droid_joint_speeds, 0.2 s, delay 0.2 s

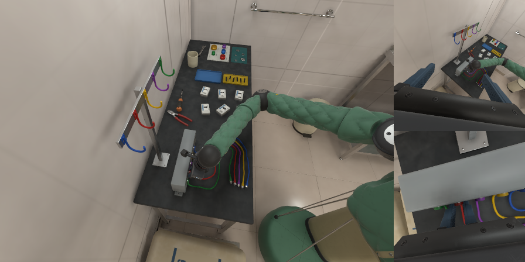R joints 43 56 -45 114 -130 92 62, 754 -374 59, 33 -11 -94, -32 -95 0, 18. L joints 77 23 -29 97 -89 87 -8, 797 21 604, 20 -83 -52, -97 -24 1, 110. Torso joints 693. Camera 794 -51 875, -11 -56 -82, -99 16 2

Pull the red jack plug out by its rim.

[-0.06, 0.05, 0.01, 0.16, 0.00, 0.02, 0.10, 1.00, 0.00, 0.00, 0.00, -0.01, 0.00, 0.00, 0.00, 0.00, 0.000]
